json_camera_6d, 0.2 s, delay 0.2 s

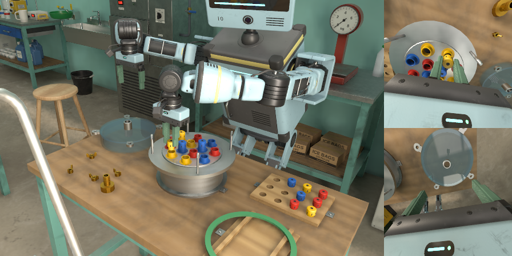R -244 -181 1349, -1 90 43, -79 -28 55, 110. L -67 41 1081, -2 90 43, -80 -28 53, 25. Base. Camera 1522, 1 -90 -43
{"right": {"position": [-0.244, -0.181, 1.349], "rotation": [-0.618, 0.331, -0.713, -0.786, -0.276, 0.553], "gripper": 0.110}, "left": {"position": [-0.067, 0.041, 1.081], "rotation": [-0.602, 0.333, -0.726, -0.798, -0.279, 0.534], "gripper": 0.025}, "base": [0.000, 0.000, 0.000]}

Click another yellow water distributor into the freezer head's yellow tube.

{"right": {"position": [-0.244, -0.181, 1.349], "rotation": [-0.618, 0.332, -0.713, -0.786, -0.276, 0.553], "gripper": 0.110}, "left": {"position": [-0.068, 0.061, 1.092], "rotation": [-0.610, 0.342, -0.715, -0.793, -0.284, 0.540], "gripper": 0.015}, "base": [0.000, 0.000, 0.000]}
